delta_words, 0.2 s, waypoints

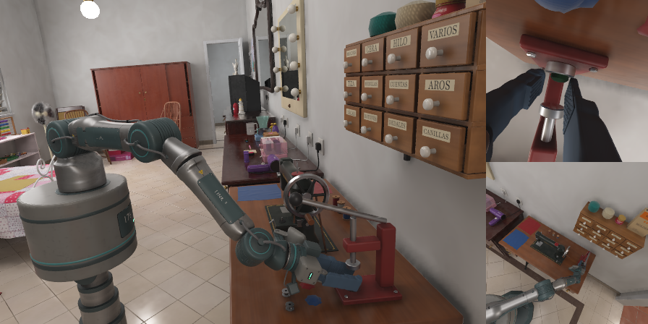R 224 472 695, 91 39 10, -8 -6 100, 32. Camera 1278, -2 25 97, 100 8 0

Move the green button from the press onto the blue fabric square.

R down 3 tipaway 0 close 15
